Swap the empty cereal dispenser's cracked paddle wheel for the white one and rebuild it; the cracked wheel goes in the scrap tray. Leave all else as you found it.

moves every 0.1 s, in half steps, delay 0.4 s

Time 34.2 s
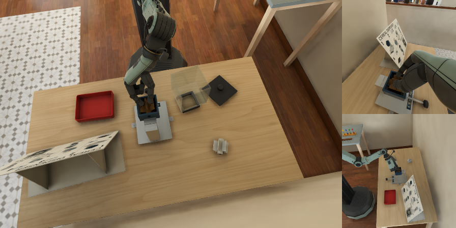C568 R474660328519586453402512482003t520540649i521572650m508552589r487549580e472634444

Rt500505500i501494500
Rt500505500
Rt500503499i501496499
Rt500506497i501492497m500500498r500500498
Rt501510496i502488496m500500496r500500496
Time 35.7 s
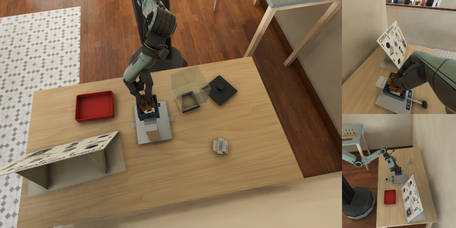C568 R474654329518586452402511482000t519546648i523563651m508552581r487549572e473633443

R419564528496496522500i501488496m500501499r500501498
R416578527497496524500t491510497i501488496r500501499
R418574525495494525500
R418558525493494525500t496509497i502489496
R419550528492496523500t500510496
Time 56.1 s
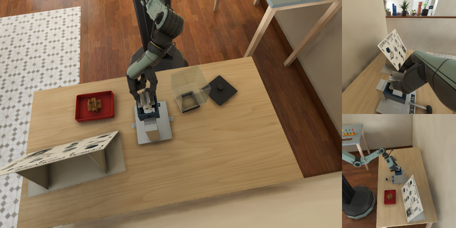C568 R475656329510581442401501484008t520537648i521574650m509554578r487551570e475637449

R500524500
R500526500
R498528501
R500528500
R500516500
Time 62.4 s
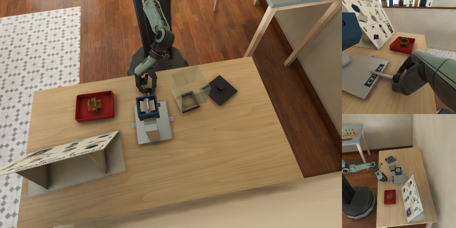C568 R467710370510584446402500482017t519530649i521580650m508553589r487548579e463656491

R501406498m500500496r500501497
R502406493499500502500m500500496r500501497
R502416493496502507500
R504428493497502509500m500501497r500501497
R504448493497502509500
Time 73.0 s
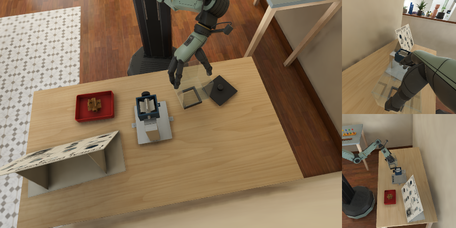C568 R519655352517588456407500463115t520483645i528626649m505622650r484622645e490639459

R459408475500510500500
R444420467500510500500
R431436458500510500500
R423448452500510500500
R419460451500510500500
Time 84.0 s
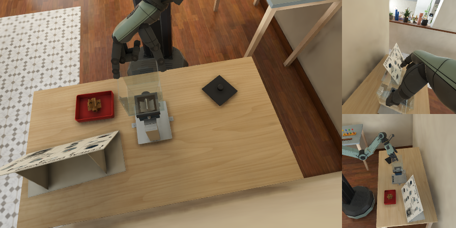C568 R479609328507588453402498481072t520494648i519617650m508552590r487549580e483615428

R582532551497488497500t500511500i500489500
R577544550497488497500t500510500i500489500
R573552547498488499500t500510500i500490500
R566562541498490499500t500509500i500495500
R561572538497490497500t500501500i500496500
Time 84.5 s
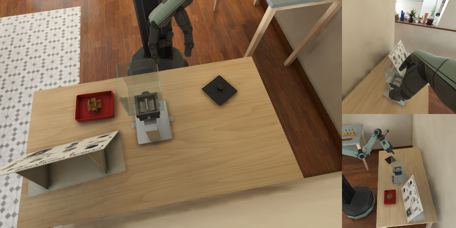C568 R503611342513586451404499472046t519511649i520600650m508552590r487549580e494622439

R555580536497488497500t501512498i502484497m500500498r500500497
R549584531497488497500t500501500i500498500m500501500r500500499
R544586529497490497500t500503500i500498500m500500501
R542588527497490497500t500497501i499507501r500500502
R541590525498490499500r500500501
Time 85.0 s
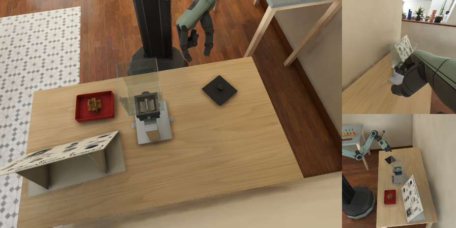C568 R523627354520584450408499462026t519525649i520587650m508552589r487549580e497633453

R541592525498490499500t500499500i499503500
R540590528497490497500
R540590528497490497500
R539590526497490497500
R539590526497490497500
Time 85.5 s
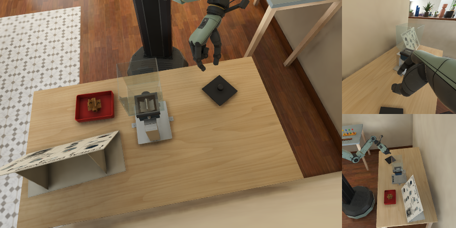C568 R536651362526582450412500453022t520527649i520584650m508552590r487549580e494642467

R537586525498490499500
R536580523498490499500
R529566521498492499500
R522550517498494499500
R513532509
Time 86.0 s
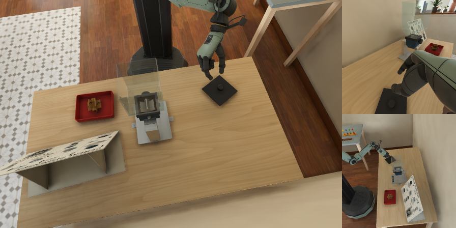C568 R548677370533580450416500445023t520527649i520585650m508552590r487549580e490647476

R508518506
hold
R502500499
hold
hold
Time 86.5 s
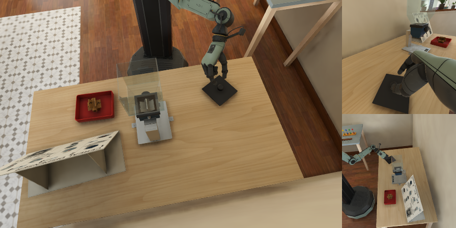C568 R555693374536579450420499440023t520527649i520585650m508552590r487549580e491647479

R503518495
R507536489501500498500
R509540487
R509536489
R506530492
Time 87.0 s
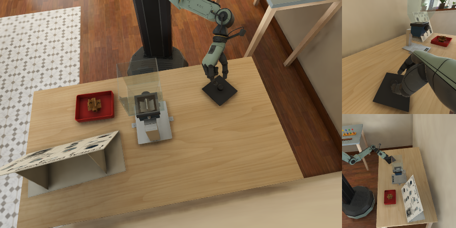C568 R556694375536579451420499440023t520527649i520585650m508552590r487549580e491647479

R505524494t500502500i500499500
R503514497t500505500i501495500
Rt500509500i501492500
R500500500t500511500i501490500
R500500500t499500500i500499500
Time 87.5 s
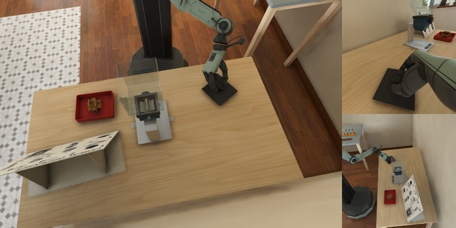C568 R558704372537579451420500440023t520527649i520585650m508552590r487549580e495645475

Rt500504498i500495498m500500498r500500498
Rt501511496i502489496m500499496r500500496
R500496500t501515496i502486496
R500472500m500500496r500500496
R500444500t502515496i502486496m500500496r500500497
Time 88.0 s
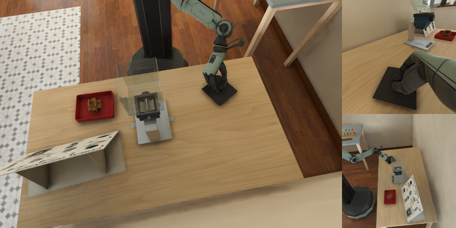C568 R558706371537579451420500440013t520534649i520579651m508552590r487549580e496644475

R498420499m500500496r500500497
R495404497m500500496r500501497
R490396495m500500496r500501497
R488396493
R485398490500504500500m500500497r500501497
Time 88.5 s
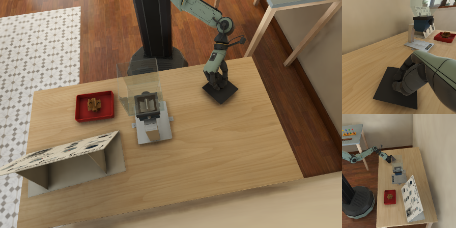C568 R558700371537579451420500440011t519535648i521578649m508552584r487549574e495645475

R482398489500510500500
R478396488500514500500m500501498r500501498
R475398485498514501500
R472400483498514501500
R468402483500514500500m500501499r500501499
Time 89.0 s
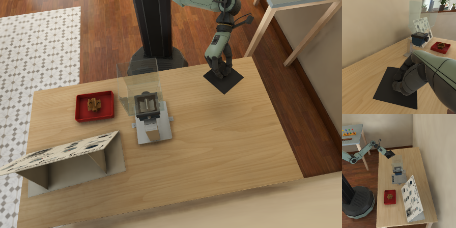C568 R555673370537579451420501441011t519535648i521578649m508552579r487550570e494645475

R462404478501514502500
R455408476501514502500
R450412473500516500500
R443418469500516500500
R438424466500514500500
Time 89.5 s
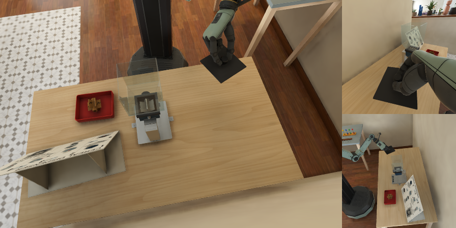C568 R548645366531578446413501451012t519535648i521578649m508553576r487551568e499640468

R431430464500514500500
R426438462498512501500
R423446460499512502500
R418454458501512502500
R416460456500510500500
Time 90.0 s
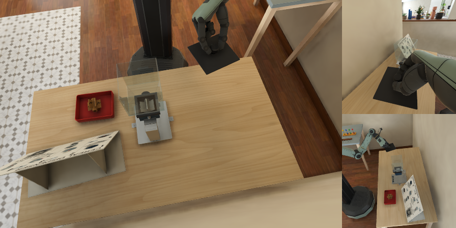C568 R533621358523579443407501464012t519535648i521578649m508554576r487552567e502632456

R413466455500510500500
R412470455498510501500
R412474455498512501500
R412474455500512500500
R412474455500510500500
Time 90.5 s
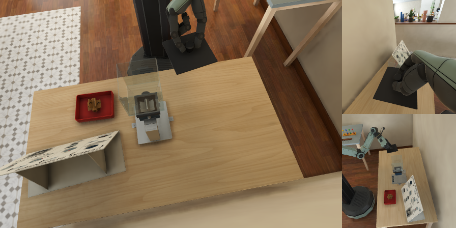C568 R511607347516579441403501474012t519535648i521578649m508554576r487552567e497625444

R416480456498510501500
R433504466498508501500
R456528478t503514496
R479540492500502500500
R496534499
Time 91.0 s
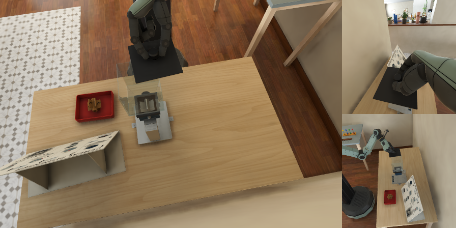C568 R486600334511579440401501484012t519535648i521578649m508554576r487552567e487619432

R502520501
hold
hold
hold
hold
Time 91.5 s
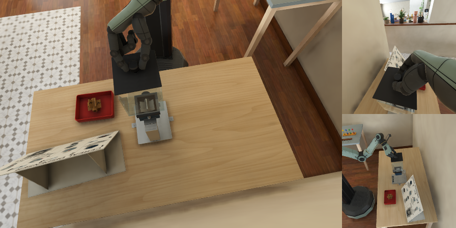C568 R475606328508579439401501488012t520535648i521578649m508554576r487552567e481620432

R501506502499502502500
R501514504499504504500
R501518504
R501518502
R500518500
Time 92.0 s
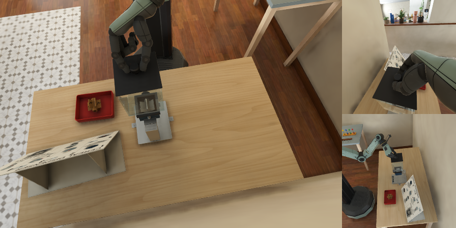C568 R475607328508579439401501488012t520535648i521578649m508554576r487552567e481621432

R500514500
hold
hold
R500500500
hold
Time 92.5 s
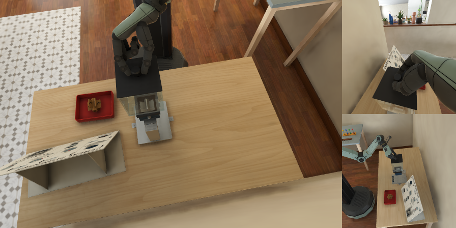C568 R475612329505579439401499490012t520535648i521578649m508554576r487552567e481623434

Rt501511498i501489498
Rt500504499i500496499
R500498500t500499500i500501500
hold
Ri500501500
Rt500499500
Rt500497500i500503500
Rt501496500i500503500
Rt500497500m500500501r500499501
R501496502t500497500i500502500m500499507r500498506
R501484502i499502500m500498509
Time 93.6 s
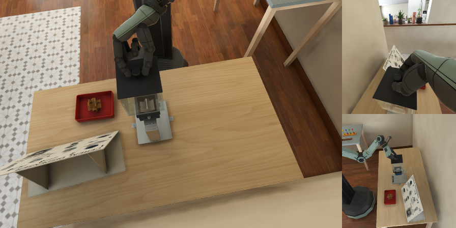C568 R475613329506579439401499489015t520533648i520580650m508554576r487552567e481624435

R501470502m500499509r500499506
R504450501m500500506r500499506
R516440504500498500500t500497500i500502500m500500503r500499506
R548448513500492500500t499494500i500506500m500500503
R578468523500486500500t500491500i500509500m500501502
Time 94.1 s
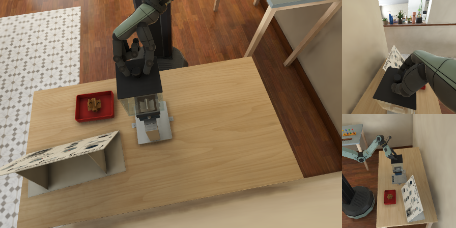C568 R475611329506579439401499489021t520528648i520584650m508552582r487550572e481623434

R593482526499484498500t500489500i500510500
R598490527501484498500t500488500i500510500
R595490526500484500500t500488500i500511500
R591490525500484500500t500489500i500511500
R580492522501486498500t500489500i500511500
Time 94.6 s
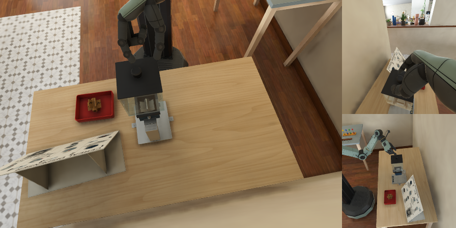C568 R485598331509579439401499484030t520522648i520591650m508552589r487549579e487617431

R568494517501488498500t500491500i500509500
R548494513500492500500
R529496508500494500500
R514500504
hold
